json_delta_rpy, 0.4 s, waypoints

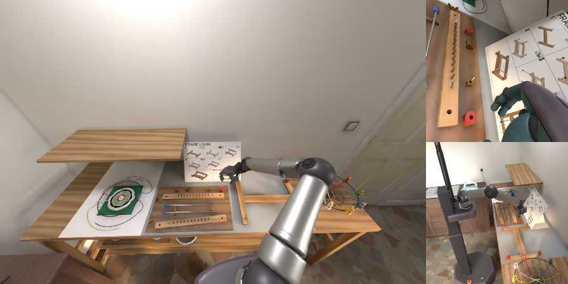R 598 -66 112, -1 -1 -100, 67 74 -1, 44, tips 15 17 124, 24 76 126, 7 76 125, -10 40 66, -22 39 60. Base. Camera 28 136 891, 78 -15 -60, -19 -98 0

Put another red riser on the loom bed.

{"arm": {"position": {"x": 1.4, "y": 30.2, "z": 0.4}, "rotation": {"roll": 0.1, "pitch": 0.0, "yaw": 4.0}, "grip": 0.45, "thumb": {"thumb_x": 0.1, "thumb_y": -0.5, "thumb_z": 0.0}, "index": {"index_x": 0.0, "index_y": 0.1, "index_z": 0.0}, "middle": {"middle_x": 0.0, "middle_y": 0.1, "middle_z": 0.0}, "ring": {"ring_x": -0.1, "ring_y": 0.0, "ring_z": -0.2}, "little": {"little_x": 0.2, "little_y": 0.0, "little_z": 0.1}}, "base": {"forward": -0.1, "left": 0.0, "turn_left": 0.0}}
